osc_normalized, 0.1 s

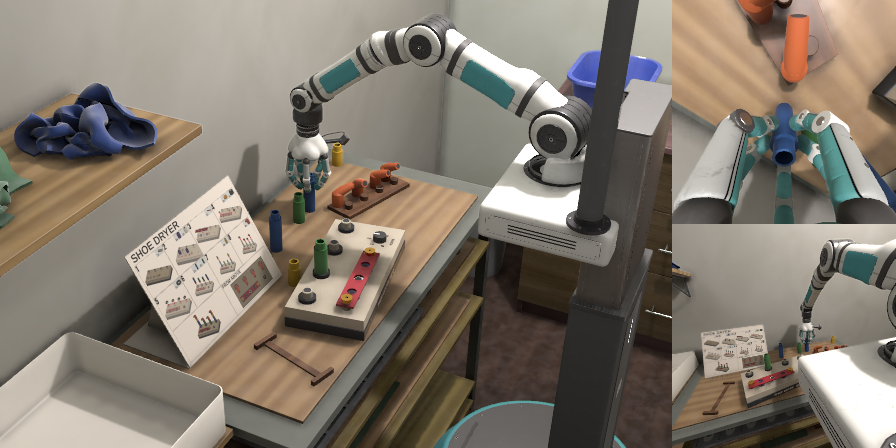R 729 -64 93, 0 0 -100, 23 97 0, 29, tips 0 -23 147, 22 -7 147, 13 18 147, -13 18 147, -21 -7 147. Base. Camera -364 1903 1370, 39 -75 -53, -89 -46 0

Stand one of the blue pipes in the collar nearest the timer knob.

[-0.005, 0.004, 0.017, 0.000, 0.000, 0.000, 0.85, 0.000, 0.026, -0.013, -0.034, 0.008, -0.020, -0.021, -0.031, -0.021, 0.022, -0.030, -0.021, 0.035, 0.011, -0.019, 0.000, 0.000, 0.000]
